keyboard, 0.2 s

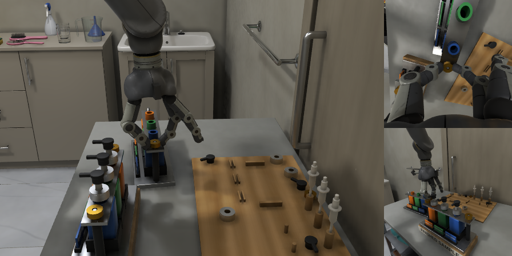R -89 411 833, 4 100 1, 93 -4 36, 18, tips 0 -22 175, 30 106 172, 0 19 177, -30 99 175. Camera 537, 0 42 91, 100 0 0

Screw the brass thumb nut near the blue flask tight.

> s1 e2 x15 ring 0 -2 1
